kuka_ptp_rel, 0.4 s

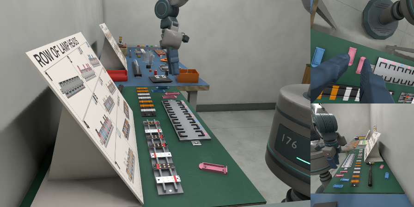R joints 58 40 90 4 64 -47, 329 -455 101, -8 25 -97, 25 94 22, 27. Torso joints 143. Base. Camera 783 357 310, -39 -85 -35, -91 40 2

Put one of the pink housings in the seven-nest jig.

PTP_REL {A1 -0.04, A2 0.02, A3 -0.05, A4 0.01, A5 0.03, A6 0.04}
SET_torso({t1 -35.5})
